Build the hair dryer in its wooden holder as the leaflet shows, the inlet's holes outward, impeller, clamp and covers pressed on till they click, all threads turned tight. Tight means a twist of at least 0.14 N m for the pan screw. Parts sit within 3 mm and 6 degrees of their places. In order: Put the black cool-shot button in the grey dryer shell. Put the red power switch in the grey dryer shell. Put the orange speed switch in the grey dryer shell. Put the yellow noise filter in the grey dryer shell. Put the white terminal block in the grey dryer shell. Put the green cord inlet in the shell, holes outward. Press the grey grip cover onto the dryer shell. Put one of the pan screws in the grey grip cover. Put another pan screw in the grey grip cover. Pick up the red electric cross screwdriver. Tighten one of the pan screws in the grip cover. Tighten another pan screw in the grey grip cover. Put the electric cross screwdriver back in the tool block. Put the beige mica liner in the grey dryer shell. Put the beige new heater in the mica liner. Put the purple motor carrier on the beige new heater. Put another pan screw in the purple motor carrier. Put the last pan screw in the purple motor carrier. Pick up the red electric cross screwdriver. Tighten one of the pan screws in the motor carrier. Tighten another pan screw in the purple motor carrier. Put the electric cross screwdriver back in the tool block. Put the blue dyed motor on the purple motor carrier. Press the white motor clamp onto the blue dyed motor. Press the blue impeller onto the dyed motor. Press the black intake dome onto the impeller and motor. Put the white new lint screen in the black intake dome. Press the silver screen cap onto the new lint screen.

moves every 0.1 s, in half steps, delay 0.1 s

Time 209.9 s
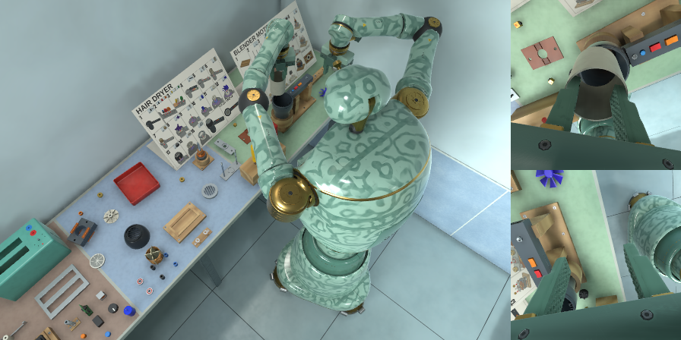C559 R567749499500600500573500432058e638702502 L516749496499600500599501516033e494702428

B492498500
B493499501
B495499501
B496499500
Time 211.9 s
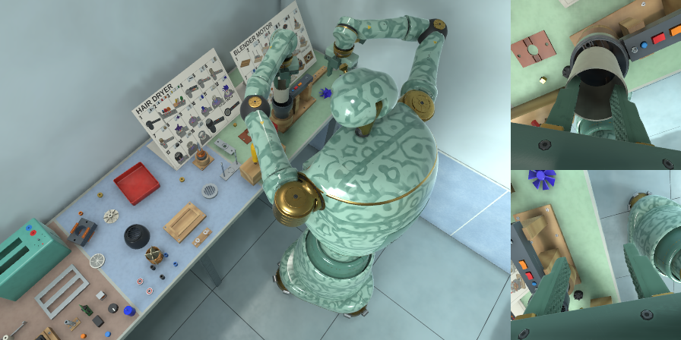C559 R570749496500600500573500432058e642702499 L520757493500600500599500515033e495707425

L505518498
L501510498
L501504498
hold
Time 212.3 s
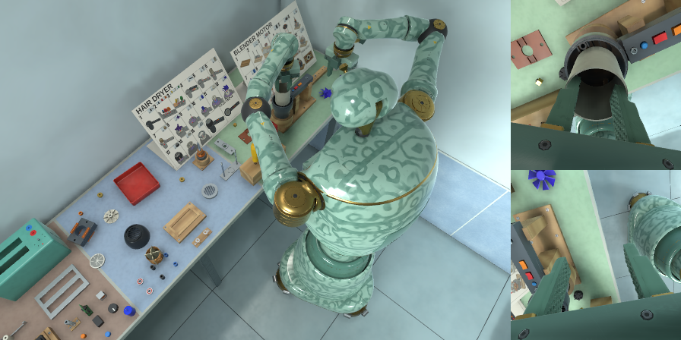C559 R570749496500600500573500432058e642702499 L521760493501600500599499514033e495709425

hold
L500518500
L500538500
L501548498
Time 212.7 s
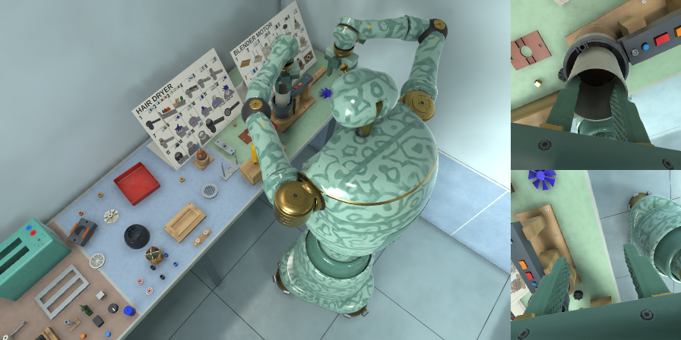C559 R570749496500600500573500432058e642702499 L521763493501600500599499514033e495710425

L501550498
L499552497
L498552499
L500552500
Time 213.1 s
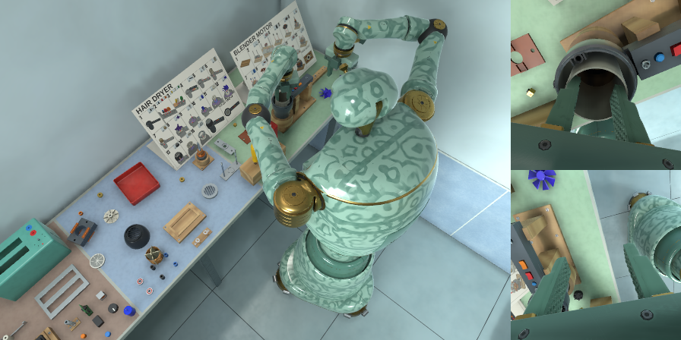C559 R570749496500600500573500432058e642702499 L521774493501600500599499514033e495717425

L500552500
L501540498501500503500
L501528498
hold
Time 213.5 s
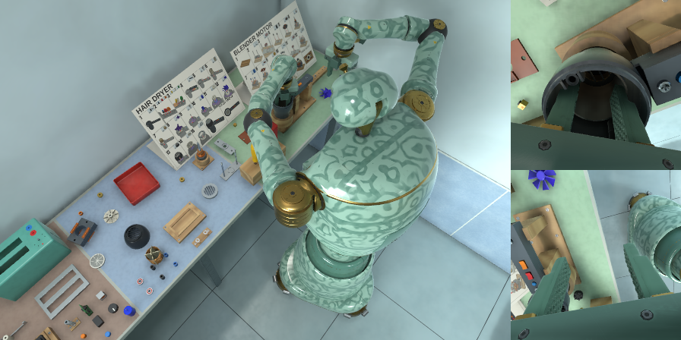C559 R570749496500600500573500432058e642702499 L521784493500600500599500514033e496723425

L501504498
hold
hold
L500502500500500500490
L500500500500500500490
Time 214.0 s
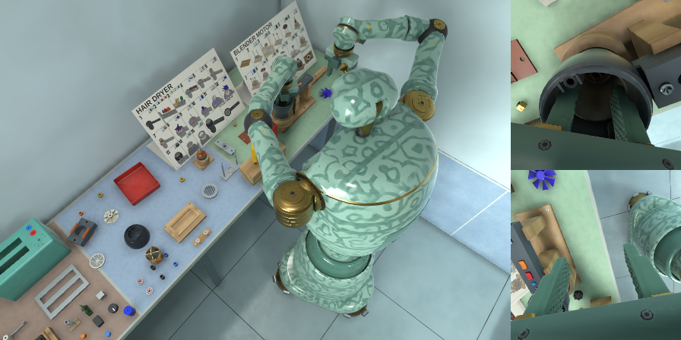C559 R570749496500600500573500432058e642702499 L521785493500600500599500514033e496723425

L500500500500500500490
L501492498
L501470498
L500446500
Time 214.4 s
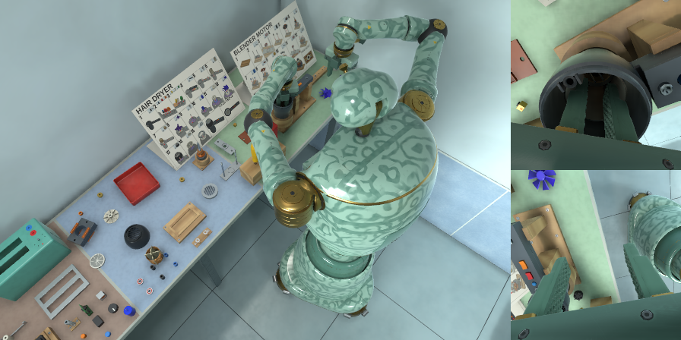C559 R570749496500600500573500432058e642702499 L521784493500600500599500514018e496723425

L499426497
L495414493
L479422472e454448484
L462440449
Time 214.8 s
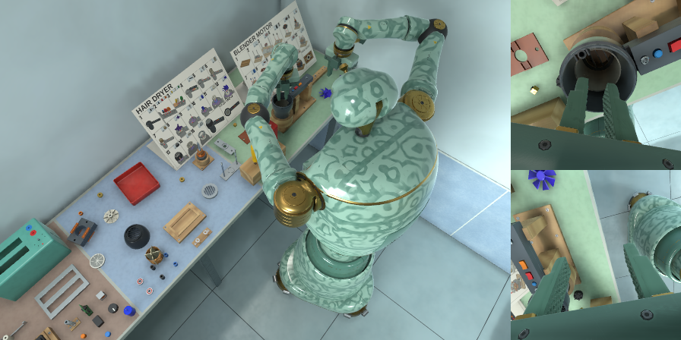C559 R570749496500600500573500432058e642702499 L520768492500600500599500514018e494715425

L448468430498498499500
L438490417
L431504406498498499500
L427510397498496499500
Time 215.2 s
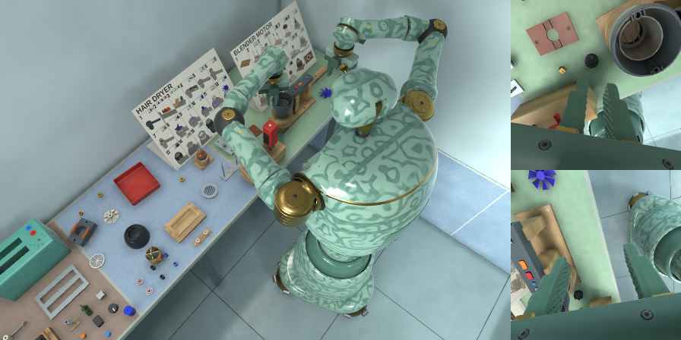C559 R570749496500600500573500432058e642702499 L508762477499600501599501515018e475709415

L423514393
L422514394498498499500
L422512394
L423512393497498498500e440516391
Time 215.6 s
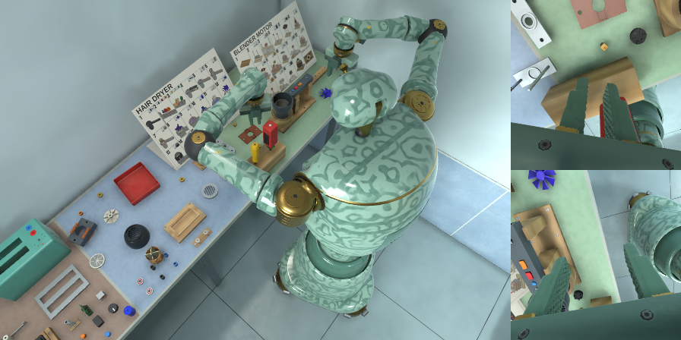C559 R570749496500600500573500432058e642702499 L491764455500600501599500517018e455709395

L423514393497496498500
L422512394
L422512394497498501500
L422512394497498501500
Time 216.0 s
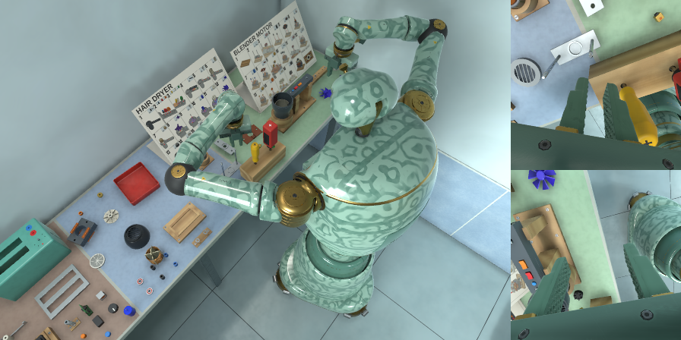C559 R570749496500600500573500432058e642702499 L474766433500600501598500519018e444712370

L423514393
L424514394498498499500
L424512394498496499500
L422512394
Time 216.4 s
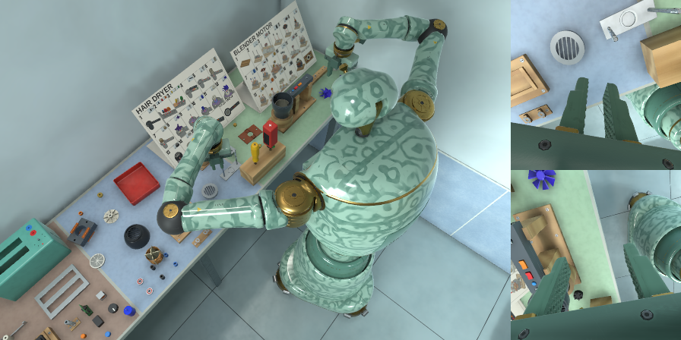C559 R570749496500600500573500432058e642702499 L458769411500600501598499520018e442714342

L422512394
L422512394499498502500
L422512394499496502500
L422512394498496499500
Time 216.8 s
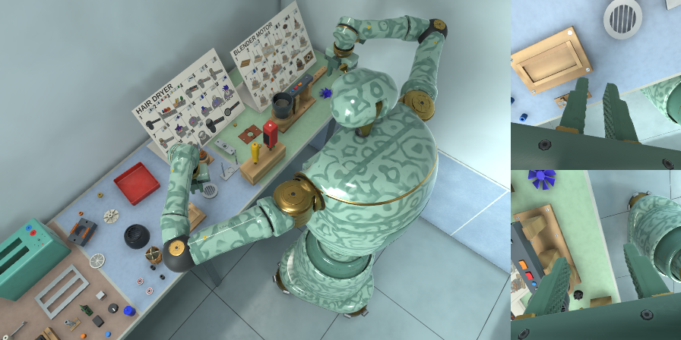C559 R570749496500600500573500432058e642702499 L441771388500600501598500522018e448715318

L423510395
L424510398499498502500
L424510398
L428510400499498502500
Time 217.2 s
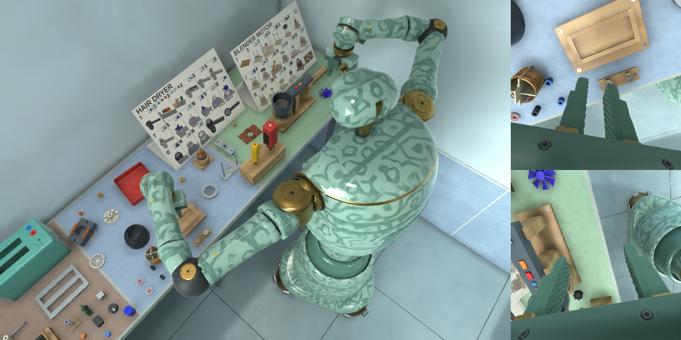C559 R570749496500600500573500432058e642702499 L424774366500600500597500524018e457714303

L436510414500496500500
L444512428
L453518437
L459524443499498502500
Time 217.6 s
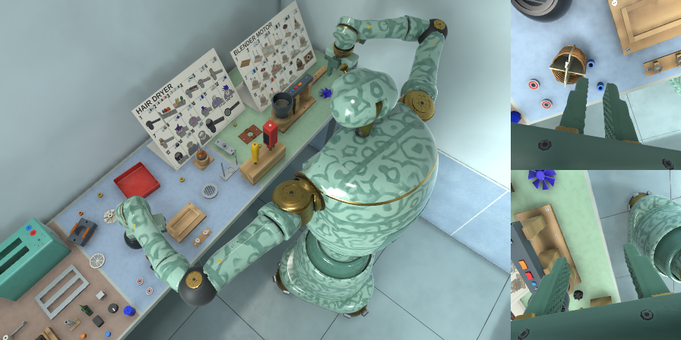C559 R570749496500600500573500432058e642702499 L410776349501600500597499525018e461713298

L471534458
L481538476
L491524488
L497508496
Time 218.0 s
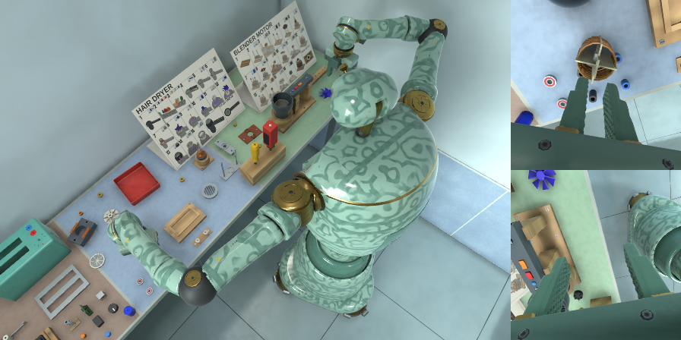C559 R570749496500600500573500432058e642702499 L404784341501600500597499526018e461713298

hold
hold
hold
hold
L499512511
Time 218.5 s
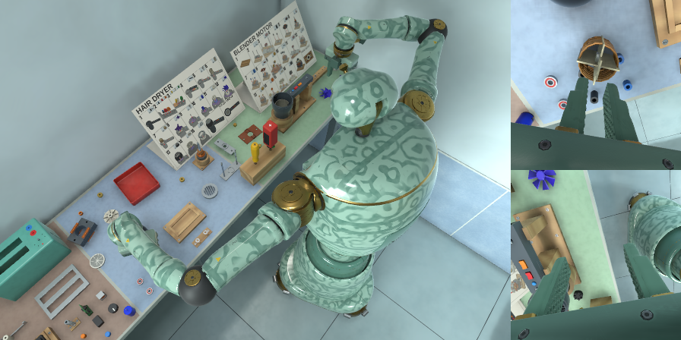C559 R570749496500600500573500432058e642702499 L404784341500600500597500526018e461713298

L496528519500502500500
L496536516
L499532506
L499518502
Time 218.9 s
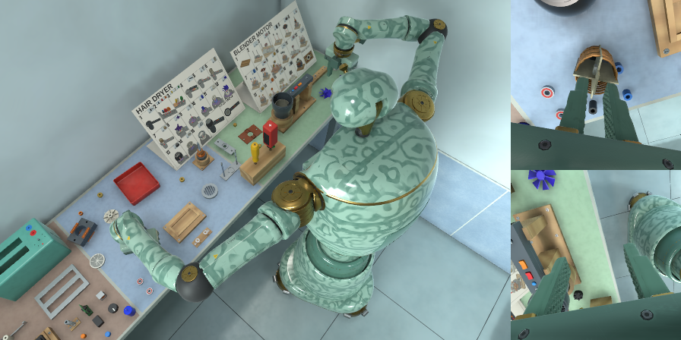C559 R570749496500600500573500432058e642702499 L403789343500600500597500525018e459714301

hold
hold
hold
L503498499500500500482
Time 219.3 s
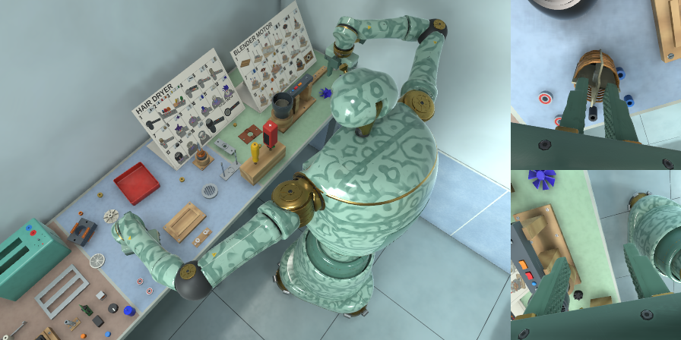C559 R570749496500600500573500432058e642702499 L403792344500600500597500525018e459715302

hold
hold
L500500500
L500490500
L500474500
